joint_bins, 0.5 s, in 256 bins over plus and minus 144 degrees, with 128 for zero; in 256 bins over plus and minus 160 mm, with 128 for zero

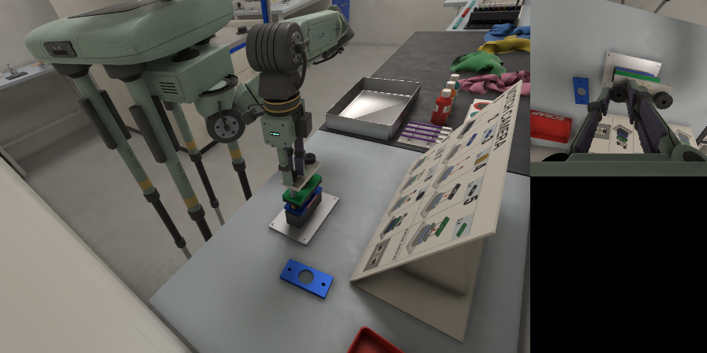R joints -44 115 60 124 53 98 88, 511 -152 172, 0 0 -100, -5 100 0, 26. Torso joints 611. Base. Camera 722 -529 532, -46 62 -64, 86 48 -16

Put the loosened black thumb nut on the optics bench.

128 129 128 128 128 128 71 46 128 128 128 128
